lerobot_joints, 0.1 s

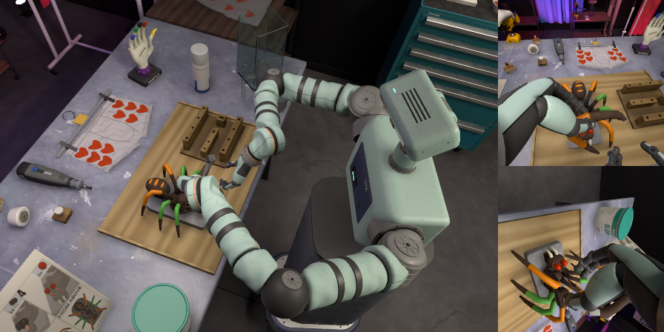R joints 71 42 -56 123 86 -111 25, 442 -69 1190, 58 -44 -68, 22 90 -38, 36, tips 13 15 104, 20 64 106, 6 63 105. L joints 102 49 -90 88 125 -48 81, 516 -10 1253, -32 -62 -72, -94 12 32, 2, tips 13 -29 105, 13 -50 106, 5 -37 54. Torso joints 403. Base. Camera 401 546 2173, -2 -55 -83, -100 -3 5
{"right_j1.pos": 71.2, "right_j2.pos": 41.8, "right_j3.pos": -56.1, "right_j4.pos": 122.7, "right_j5.pos": 85.8, "right_j6.pos": -110.8, "right_j7.pos": 25.1, "right_grip.pos": 44, "right_thumb_x.pos": 12.9, "right_thumb_y.pos": 15.2, "right_thumb_z.pos": 104.3, "right_index_x.pos": 20.0, "right_index_y.pos": 63.7, "right_index_z.pos": 105.5, "right_middle_x.pos": 5.6, "right_middle_y.pos": 63.1, "right_middle_z.pos": 105.3, "left_j1.pos": 101.8, "left_j2.pos": 48.7, "left_j3.pos": -90.2, "left_j4.pos": 88.4, "left_j5.pos": 125.1, "left_j6.pos": -48.1, "left_j7.pos": 80.6, "left_grip.pos": 3, "left_thumb_x.pos": 12.7, "left_thumb_y.pos": -28.8, "left_thumb_z.pos": 104.8, "left_index_x.pos": 13.0, "left_index_y.pos": -50.2, "left_index_z.pos": 105.7, "left_middle_x.pos": 5.5, "left_middle_y.pos": -37.2, "left_middle_z.pos": 54.4, "t1.pos": 403.1, "forward.pos": 0.0, "left.pos": 0.0, "turn_left.pos": 0.0}

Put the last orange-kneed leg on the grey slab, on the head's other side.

{"right_j1.pos": 70.0, "right_j2.pos": 46.7, "right_j3.pos": -54.0, "right_j4.pos": 122.1, "right_j5.pos": 91.8, "right_j6.pos": -109.5, "right_j7.pos": 33.6, "right_grip.pos": 44, "right_thumb_x.pos": 12.6, "right_thumb_y.pos": 14.8, "right_thumb_z.pos": 104.4, "right_index_x.pos": 20.0, "right_index_y.pos": 63.7, "right_index_z.pos": 105.5, "right_middle_x.pos": 5.5, "right_middle_y.pos": 63.6, "right_middle_z.pos": 105.2, "left_j1.pos": 101.9, "left_j2.pos": 48.8, "left_j3.pos": -90.2, "left_j4.pos": 88.5, "left_j5.pos": 125.1, "left_j6.pos": -48.1, "left_j7.pos": 80.7, "left_grip.pos": 0, "left_thumb_x.pos": 13.6, "left_thumb_y.pos": -37.1, "left_thumb_z.pos": 102.5, "left_index_x.pos": 14.0, "left_index_y.pos": -42.4, "left_index_z.pos": 102.6, "left_middle_x.pos": 5.4, "left_middle_y.pos": -37.2, "left_middle_z.pos": 54.2, "t1.pos": 403.1, "forward.pos": 0.0, "left.pos": -0.1, "turn_left.pos": 0.0}
